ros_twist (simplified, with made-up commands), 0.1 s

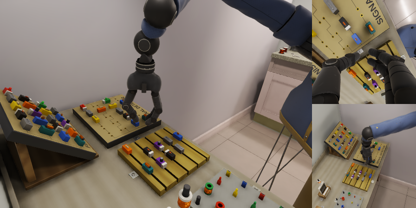R 741 37 865, 2 0 -100, -99 -11 -2, 21, tips 0 -22 177, 15 21 178, -15 21 178. Base. Camera 666 664 1261, 4 -88 -47, -99 -8 7

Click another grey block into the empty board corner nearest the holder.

twist: {linear: {x: -0.222, y: 0.134, z: -0.002}, angular: {x: 0.01, y: 0.00, z: 1.07}}
gripper: {position: 0.021}
thumb: {thumb_x: 0.000, thumb_y: 0.000, thumb_z: 0.000}
index: {index_x: 0.000, index_y: 0.000, index_z: 0.000}
middle: {middle_x: 0.000, middle_y: 0.000, middle_z: 0.000}
cmd_vel: {linear: {x: 0.000, y: 0.000}, angular: {z: 0.00}}
